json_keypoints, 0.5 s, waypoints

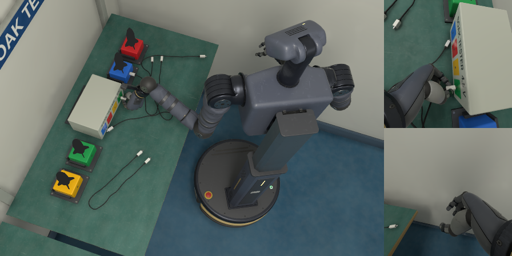R 451 -80 143, 32 56 -76, 87 -50 -1, 23, tips 15 21 125, 15 73 125, 6 44 74, -10 40 66, -21 40 59. L 305 600 48, 64 43 -64, 76 -23 61, 0, tips 14 -38 123, 16 -58 125, 6 -45 62, -10 -43 55, -22 -42 50. Base. Camera -563 477 1635, 39 -10 -91, -14 -99 5
{"right": {"points": [412.4, -147.9, 234.8, 432.0, -69.7, 143.3, 469.2, -91.1, 143.1], "thumb": [15.2, 20.5, 124.7], "index": [15.3, 73.1, 125.2], "middle": [6.0, 43.7, 74.3], "ring": [-10.1, 39.9, 65.9], "little": [-21.1, 39.6, 59.4]}, "left": {"points": [228.8, 548.5, 125.3, 312.7, 597.8, 54.4, 297.5, 602.3, 42.3], "thumb": [13.8, -37.8, 122.8], "index": [15.9, -58.0, 124.8], "middle": [6.5, -44.8, 62.1], "ring": [-9.8, -42.9, 55.4], "little": [-22.1, -42.0, 50.5]}, "base": [0.0, 0.0, 0.000]}

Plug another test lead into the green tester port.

{"right": {"points": [413.8, -146.0, 234.6, 433.2, -68.0, 142.9, 470.4, -89.4, 142.7], "thumb": [15.1, 20.6, 124.8], "index": [15.1, 73.2, 125.1], "middle": [6.0, 43.7, 74.4], "ring": [-10.2, 39.9, 65.8], "little": [-20.8, 39.6, 59.6]}, "left": {"points": [265.4, 543.5, 138.1, 322.2, 604.5, 51.2, 303.9, 610.3, 45.6], "thumb": [20.3, -63.8, 110.8], "index": [21.8, -29.0, 109.8], "middle": [6.4, -44.4, 62.6], "ring": [-9.9, -43.1, 55.2], "little": [-21.4, -41.3, 51.0]}, "base": [0.1, 0.0, 0.000]}
